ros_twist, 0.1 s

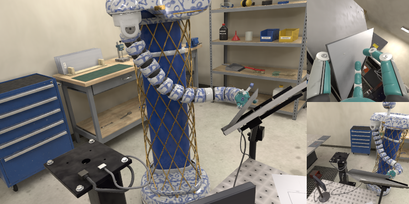R 433 404 94, 97 -8 22, -12 -97 19, 38, tips 0 -32 146, 21 11 147, -21 13 146. Camera 1598 -69 613, -93 -2 -37, 2 99 -11

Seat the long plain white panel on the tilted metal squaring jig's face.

twist: {linear: {x: -0.050, y: 0.084, z: -0.016}, angular: {x: -0.50, y: 0.44, z: 0.10}}
gripper: {position: 0.044}
thumb: {thumb_x: 0.000, thumb_y: 0.000, thumb_z: 0.000}
index: {index_x: 0.000, index_y: 0.000, index_z: 0.000}
middle: {middle_x: 0.000, middle_y: 0.000, middle_z: 0.000}
